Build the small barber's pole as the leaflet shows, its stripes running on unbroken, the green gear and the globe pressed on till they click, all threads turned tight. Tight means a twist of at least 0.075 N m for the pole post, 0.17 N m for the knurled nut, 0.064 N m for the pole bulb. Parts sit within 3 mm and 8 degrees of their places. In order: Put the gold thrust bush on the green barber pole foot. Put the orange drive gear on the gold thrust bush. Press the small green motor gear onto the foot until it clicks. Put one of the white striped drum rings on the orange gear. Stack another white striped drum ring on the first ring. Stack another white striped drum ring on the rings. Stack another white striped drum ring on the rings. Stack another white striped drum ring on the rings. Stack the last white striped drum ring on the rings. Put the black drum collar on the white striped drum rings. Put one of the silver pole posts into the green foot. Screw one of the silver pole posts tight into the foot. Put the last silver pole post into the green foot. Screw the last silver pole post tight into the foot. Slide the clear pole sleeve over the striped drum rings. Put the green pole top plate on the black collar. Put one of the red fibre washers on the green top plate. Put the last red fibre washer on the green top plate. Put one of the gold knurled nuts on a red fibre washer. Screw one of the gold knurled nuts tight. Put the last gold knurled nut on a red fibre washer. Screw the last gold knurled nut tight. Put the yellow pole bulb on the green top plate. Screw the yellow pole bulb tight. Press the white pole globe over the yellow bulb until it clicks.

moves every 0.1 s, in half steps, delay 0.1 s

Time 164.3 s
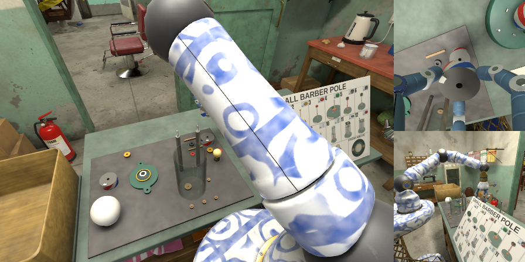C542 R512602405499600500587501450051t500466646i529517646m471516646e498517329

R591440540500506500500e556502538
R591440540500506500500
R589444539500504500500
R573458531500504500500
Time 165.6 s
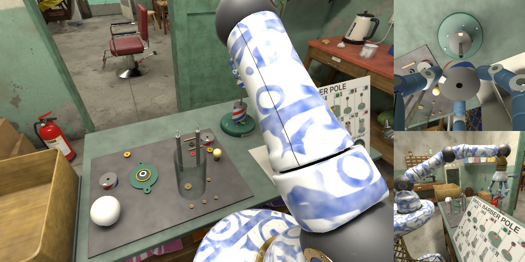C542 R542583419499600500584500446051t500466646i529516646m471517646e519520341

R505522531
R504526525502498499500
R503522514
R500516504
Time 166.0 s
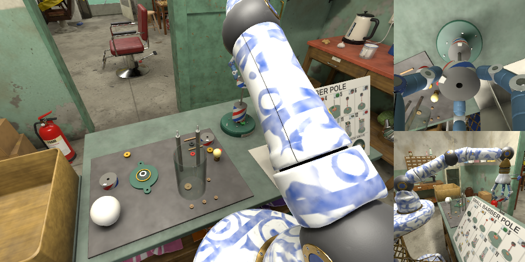C542 R543588424500600500585500447051t500466646i529516646m471517646e523526345

hold
R500502500
hold
hold
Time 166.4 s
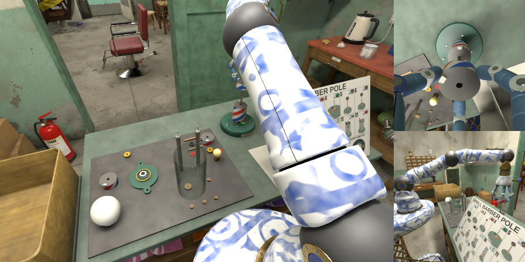C542 R543590425500600501585501447051t500466646i529516646m471517646e523526345

R500516500
R500536500
R500554500
R500562500
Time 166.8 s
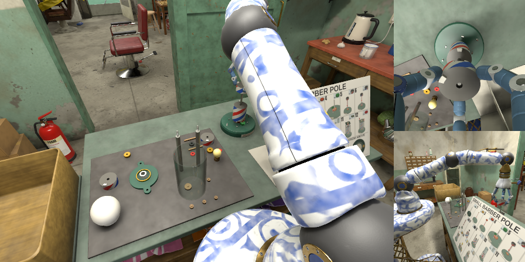C542 R543597425500600501585501447051t500466646i529516646m471517646e521528346

R500562500i490496498m509494497
R502560499e488528507
R502544499
R500528500
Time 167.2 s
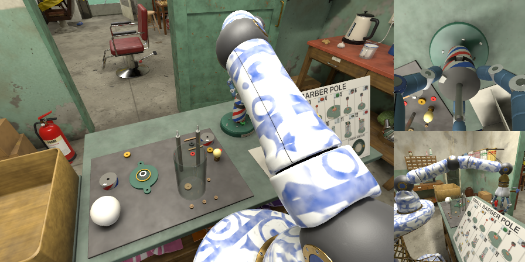C542 R543609425500600501585500447051t500466646i529517646m471516646e520534347

R500512500
hold
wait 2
R500498500t500504499i495497499m505498499
R500496500t500501500i499500500m501500500
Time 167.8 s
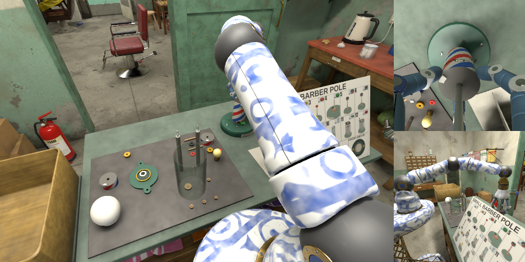C542 R543611425500600501585501447051t500466646i529517647m471516646e519534347

Rt500499500i501500500m499500500
Rt500498500i501501500m499500500
Rt500498500i502501500m498501500
R500498500t500497500i502501500m498501500
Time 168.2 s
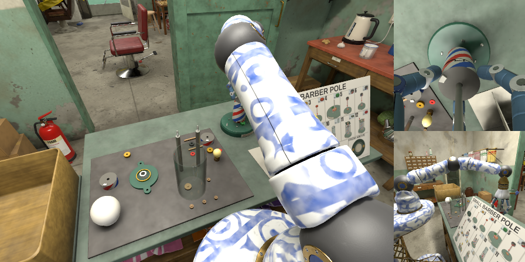C542 R543611425500600501585501447055t500464646i531518647m469517646e519534347

R500486500t500492500i508504500m493505500
R500470500t500486500i512507500m488507500
R500446500m489507500
R499426498
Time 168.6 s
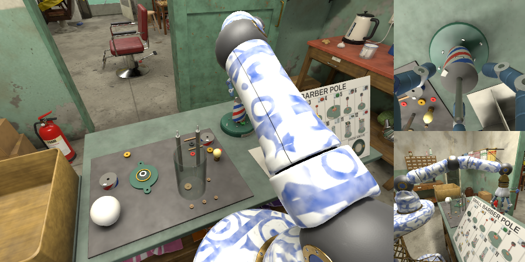C542 R543604425500600501585501447078t500452646i540524647m459523647e520531347

R499418498
R494426501500498500500
R464452508500496500500
R427480512498492501500
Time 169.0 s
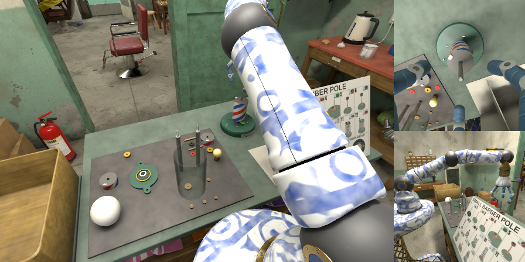C542 R540589425500600501585501448084t500450646i543525647m456525646e521526345

R400506504498492501500
R390524489500492500500
R390532468500490500500e418494465
R394534450500490500500
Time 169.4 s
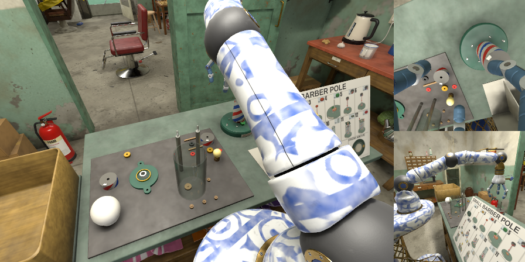C542 R517593422500600501589500454084t500450646i543525647m456525646e509527341

R401534442500492500500
R404532435500492500500
R407534432498492501500
R406534430498492501500
